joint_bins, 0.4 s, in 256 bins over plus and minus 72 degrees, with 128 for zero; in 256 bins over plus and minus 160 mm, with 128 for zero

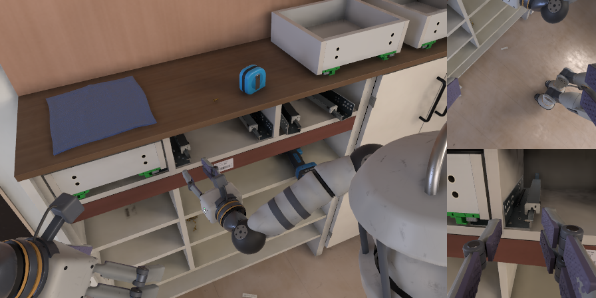R joints 126 -9 58 89 20 78 123, 575 107 44, 99 13 -9, 13 -99 0, 42. L joints 0 101 -110 102 136 102 -5, 293 305 217, 28 -52 -81, -75 -64 15, 120. Torso joints 403. Camera 14 245 661, 68 -26 -69, -39 -92 -4

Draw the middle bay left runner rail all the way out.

120 124 125 104 127 115 124 84 128 128 128 128 128 128 128 255 128
